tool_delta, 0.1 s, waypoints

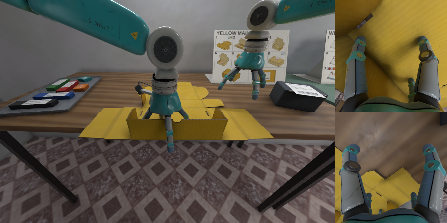R 284 173 422, 5 100 2, 2 2 -100, 126, tips 0 -81 118, 82 0 118, 0 81 118, -82 0 117. L -7 237 258, 0 100 0, -20 0 98, 126, tips 0 73 123, 73 0 124, 0 -72 123, -73 0 123. Base. Head 2 34. Camera 1030, 0 56 83, 100 0 0

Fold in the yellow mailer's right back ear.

R518499518499497500500t500500501i500500500m500500501r500500500 L502499511503501503500t500497502i492500502m500500500r507500502 B500500500
